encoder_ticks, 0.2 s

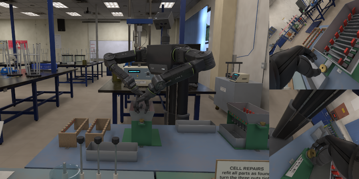R joints 83 30 -124 120 100 -34 -77, 269 -18 179, 12 16 -98, -83 56 -1, 13, tips 4 28 103, 21 55 105, 4 52 104, -8 33 49, -18 33 44. L joints 83 64 -107 96 109 -34 -40, 508 263 228, 0 0 -100, -54 84 0, 29, tips 13 -19 104, 20 -60 105, 5 -60 105, -8 -34 55, -18 -32 49. Torso joints 912. Base. Camera 1283 1168 562, -61 -77 -17, -78 62 1
2996,2390,641,3413,3191,1659,1172,13,4,28,103,21,55,105,4,52,104,-8,33,49,-18,33,44,2989,2779,827,3141,3287,1656,1588,29,13,-19,104,20,-60,105,5,-60,105,-8,-34,55,-18,-32,49,912,0,0,2048

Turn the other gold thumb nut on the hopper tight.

3011,2409,611,3452,3086,1731,1333,0,21,56,89,18,41,100,5,40,98,-8,34,49,-17,34,43,2992,2780,825,3147,3281,1657,1595,28,12,-19,104,20,-60,105,5,-59,105,-8,-34,56,-18,-32,50,913,0,0,2048
